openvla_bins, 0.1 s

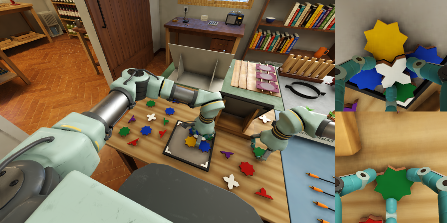R 435 188 616, 0 68 74, 49 64 -59, 51, tips 0 -33 146, 29 17 146, -29 17 146. L 159 129 649, 0 67 74, -60 -59 54, 50, tips 0 33 146, 29 -17 146, -28 -16 147. Base. Head 23 47. Camera 600, 0 -68 -74

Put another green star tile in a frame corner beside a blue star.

121 127 118 128 132 132 64 128 128 128 128 128 128 128 128 128 128 128 128 128 128 128 91 128 131 128 130 127 128 127 127 127 128 128 128 128 128
